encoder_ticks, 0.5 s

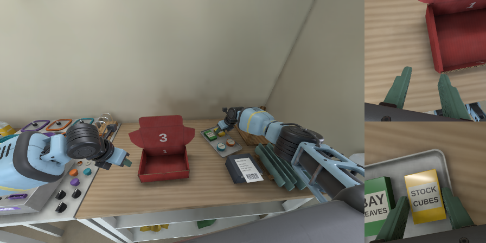R joints 80 34 -83 40 87 -54 -11, 663 -392 891, 36 10 -93, 26 -97 0, 48. L joints 82 47 -76 121 66 -82 44, 435 160 1020, 30 -16 -94, -47 -88 0, 40. Torso joints 511. Base. Camera 106 -17 1449, 78 -15 -61, -19 -98 0
2964,2433,1102,2501,3038,1432,1923,48,2977,2580,1179,3422,2802,1110,2550,40,511,0,0,2048

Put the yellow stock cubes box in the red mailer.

2973,2446,1101,2525,3031,1420,1938,42,2977,2580,1179,3423,2802,1110,2550,40,511,0,0,2048
